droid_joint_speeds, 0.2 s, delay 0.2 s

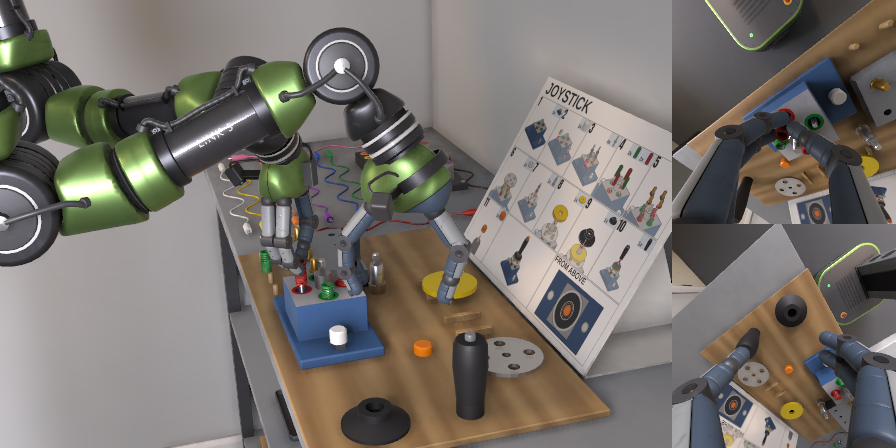R joints 4 4 110 -15 -81 -156, 519 -279 181, -7 4 -100, -86 50 7, 76, tips 0 -47 146, 12 46 147, -12 46 147. L joints -42 7 95 -36 -96 -94, 450 -34 115, 1 -11 -99, 66 75 -8, 3, tips 0 12 145, 12 -4 145, -12 -14 147. Torso joints 776. Base. Camera 272 -1111 601, 20 91 -37, 97 -23 -6

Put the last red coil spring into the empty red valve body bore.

[0.00, 0.00, 0.00, 0.00, 0.00, 0.00, 0.39, 0.000, 0.000, 0.000, 0.000, 0.000, 0.000, 0.000, 0.000, 0.000, 0.00, 0.00, -0.07, 0.00, 0.05, 0.04, 1.00, 0.000, 0.000, 0.000, 0.000, 0.000, 0.000, 0.000, 0.000, 0.000, 0.000, 0.000, 0.000, 0.00]
